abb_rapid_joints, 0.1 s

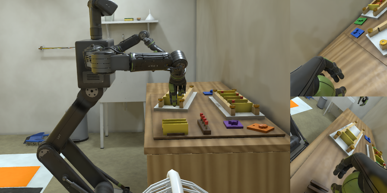R joints 97 78 -98 92 128 -80 -79, 405 -369 110, 1 0 -100, 2 100 0, 17, tips 15 30 125, 24 63 125, 7 63 126, -10 40 66, -22 39 59. L joints 139 105 -114 116 85 -80 9, 367 462 185, 0 0 -100, -100 8 0, 16, tips 15 -31 124, 24 -62 125, 6 -62 125, -10 -40 66, -21 -39 59. Torso joints 404. Base. Camera 310 -1806 445, -2 98 -21, 100 2 -3
T_ROB_R: MoveAbsJ [97.2,77.7,-98.2,91.6,127.8,-79.6,-79.0], vmax, fine, tool0;
T_ROB_R: g_MoveTo 17.4;
T_ROB_R: Set_thumb [14.7,30.5,124.8];
T_ROB_R: Set_index [23.8,62.9,125.3];
T_ROB_R: Set_middle [6.6,62.8,125.6];
T_ROB_R: Set_ring [-9.7,40.0,66.0];
T_ROB_R: Set_little [-21.7,39.3,59.2];
T_ROB_L: MoveAbsJ [139.0,104.6,-113.9,116.3,84.6,-80.0,8.8], vmax, fine, tool0;
T_ROB_L: g_MoveTo 16.1;
T_ROB_L: Set_thumb [14.9,-31.0,124.3];
T_ROB_L: Set_index [24.0,-61.9,124.8];
T_ROB_L: Set_middle [6.3,-62.4,125.0];
T_ROB_L: Set_ring [-9.7,-39.9,66.4];
T_ROB_L: Set_little [-21.5,-39.2,59.3];
Set_torso [404.4];
Set_base [0.0,0.0,0.0];

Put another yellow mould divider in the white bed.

T_ROB_R: MoveAbsJ [95.8,78.6,-96.9,83.5,128.0,-86.2,-87.1], vmax, fine, tool0;
T_ROB_R: g_MoveTo 17.0;
T_ROB_R: Set_thumb [14.8,30.4,124.8];
T_ROB_R: Set_index [23.8,63.0,125.3];
T_ROB_R: Set_middle [6.6,62.9,125.6];
T_ROB_R: Set_ring [-9.7,39.9,65.9];
T_ROB_R: Set_little [-21.2,39.3,58.6];
T_ROB_L: Set_thumb [14.7,-31.0,124.3];
T_ROB_L: Set_middle [6.2,-61.8,125.2];
T_ROB_L: Set_ring [-9.7,-39.9,66.7];
T_ROB_L: Set_little [-21.3,-39.3,59.3];
